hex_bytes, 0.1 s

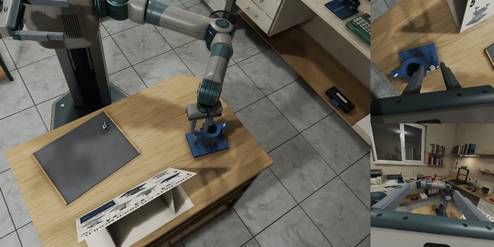R -314 691 769, 99 7 9, 9 6 -99, 128. L 163 1104 642, 0 100 0, -98 0 -22, 48. Base. Camera 2052, 8 85 51, 100 -10 0

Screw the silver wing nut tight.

8017FC80280080080000086C81E7E77FF80178CA04800800800
